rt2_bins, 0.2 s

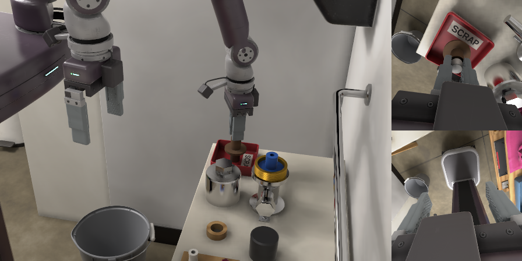R 287 13 318, 0 0 -100, 0 -100 0, 94. L 397 430 88, 0 0 -100, 55 -83 0, 19. Camera 731 -605 758, -34 78 -52, 92 40 1

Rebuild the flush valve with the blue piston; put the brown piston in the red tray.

0 128 128 128 128 128 128 0 128 128 144 128 128 128 211
